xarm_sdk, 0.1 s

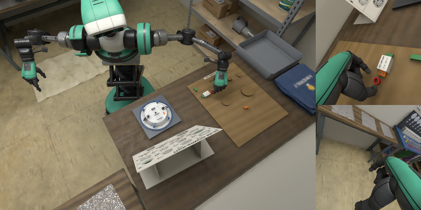R 398 -382 1013, 0 0 -100, 100 1 0, 55, tips 15 -1 125, 15 94 125, 6 43 74, -10 40 66, -22 39 60. L 360 644 848, 0 0 -100, -99 16 0, 19, tips 15 -23 125, 15 -71 126, 6 -44 74, -10 -40 66, -21 -39 60. Base. Camera 1056 301 1870, -50 -2 -87, 1 100 -3
right.set_servo_cartesian([397.7, -382.1, 1013.5, 179.9, 0.0, 90.4])
right.set_gripper_position(486)
right.move_thumb(15.0, -1.0, 124.5)
right.move_index(14.8, 94.4, 125.1)
right.move_middle(6.1, 43.4, 74.5)
right.move_ring(-9.7, 40.4, 66.0)
right.move_little(-21.6, 39.2, 60.0)
left.set_servo_cartesian([359.9, 644.1, 848.1, -179.8, 0.2, -99.1])
left.set_gripper_position(168)
left.move_thumb(15.2, -23.3, 124.9)
left.move_index(14.8, -70.9, 125.8)
left.move_middle(6.2, -43.7, 74.2)
left.move_ring(-10.4, -40.4, 65.6)
left.move_little(-21.1, -39.1, 59.6)
base.move(0.0, 0.0, 0.0)

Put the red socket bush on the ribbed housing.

right.set_servo_cartesian([397.7, -382.0, 1013.4, 179.9, 0.0, 90.4])
right.set_gripper_position(482)
right.move_thumb(15.1, -0.9, 124.5)
right.move_index(14.6, 94.2, 125.9)
right.move_middle(6.1, 43.4, 74.6)
right.move_ring(-9.7, 40.4, 66.5)
right.move_little(-21.4, 39.2, 60.1)
left.set_servo_cartesian([360.1, 642.6, 842.3, -179.8, 0.2, -99.1])
left.set_gripper_position(166)
left.move_thumb(15.4, -23.4, 124.9)
left.move_index(14.6, -70.4, 125.8)
left.move_middle(6.7, -43.1, 73.5)
left.move_ring(-10.4, -40.7, 65.2)
left.move_little(-21.6, -39.1, 59.0)
